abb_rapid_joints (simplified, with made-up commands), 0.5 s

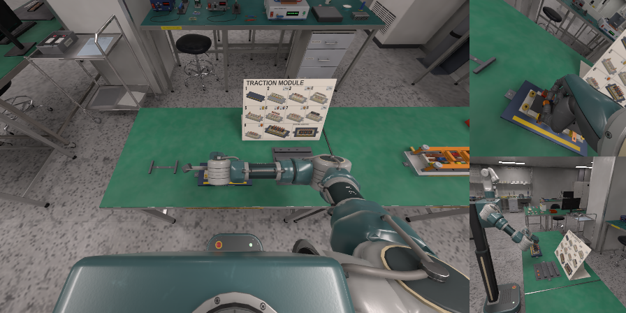R joints 48 22 -90 112 12 -82 95, 415 93 61, -3 15 -99, 100 2 -3, 2, tips 17 34 106, 19 58 108, 6 44 66, -10 41 59, -22 41 53. Torso joints 785. Base. Head 0 60. Camera 120 -1 689, 50 0 -87, 0 -100 0
MoveAbsJ [48.1,21.8,-90.4,111.9,12.1,-82.4,94.7], v10, fine, tool0;
g_MoveTo 1.8;
Set_thumb [17.1,33.8,106.3];
Set_index [18.8,57.6,107.7];
Set_middle [6.4,43.6,66.1];
Set_ring [-9.7,41.4,58.9];
Set_little [-21.6,40.8,53.1];
Set_torso [784.6];
Set_base [0.0,0.0,0.0];
Set_head [0.1,60.2];

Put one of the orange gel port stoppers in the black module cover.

MoveAbsJ [46.5,23.2,-90.8,111.1,10.1,-79.1,95.5], v30, fine, tool0;
g_MoveTo 0.0;
Set_thumb [16.9,35.9,105.0];
Set_index [19.4,53.8,105.7];
Set_middle [6.3,43.6,66.0];
Set_ring [-9.8,40.8,59.5];
Set_little [-21.0,40.0,53.8];
